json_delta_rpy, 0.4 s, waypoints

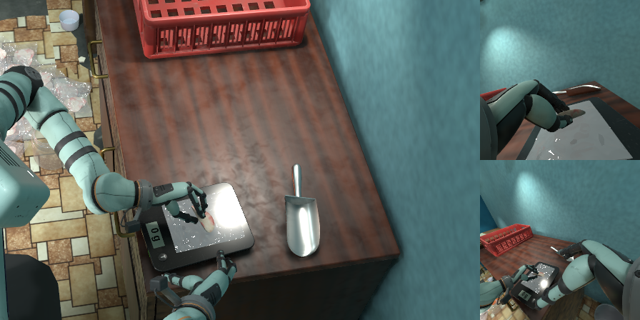R 424 -22 271, -19 76 -61, 97 24 -1, 81, tips 13 -10 103, 18 89 104, 3 90 105. L 492 204 48, 62 -34 -70, -78 -36 -51, 7, tips 13 -24 104, 18 -41 105, 3 -47 105. Camera 235 -596 1452, 21 54 -82, 97 -22 11

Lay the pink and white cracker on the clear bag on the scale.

{"right": {"position": {"x": 0.1, "y": -0.2, "z": 0.0}, "rotation": {"roll": 0.0, "pitch": -0.1, "yaw": 0.0}}, "left": {"position": {"x": -6.6, "y": -2.6, "z": 12.2}, "grip": 0.72, "thumb": {"thumb_x": 0.0, "thumb_y": 23.8, "thumb_z": 0.1}, "index": {"index_x": 0.1, "index_y": -32.3, "index_z": -0.1}, "middle": {"middle_x": 0.0, "middle_y": -25.9, "middle_z": 0.0}}}
